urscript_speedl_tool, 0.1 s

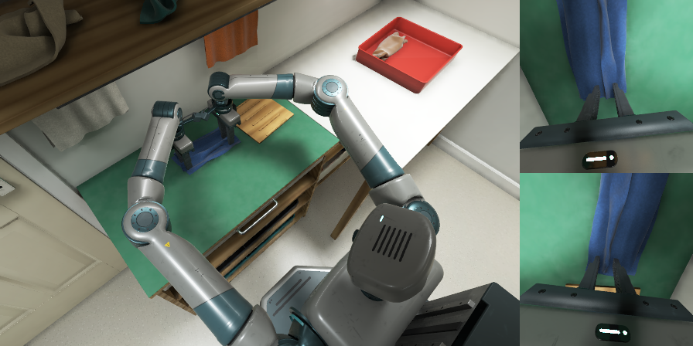R -122 888 704, 0 100 0, -67 0 74, 31. L -271 888 590, -1 100 1, 67 1 -74, 31. Base. Camera 903, 0 85 52, 100 0 0

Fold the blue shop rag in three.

speedl(in_tool([0.000, -0.011, 0.002, 0.00, 0.00, 0.00]), a=5) # right
rq_move(183) # right
speedl(in_tool([0.006, 0.008, -0.010, 0.00, 0.00, 0.00]), a=5) # left
rq_move(183) # left
set_base([0.000, 0.000, 0.00])
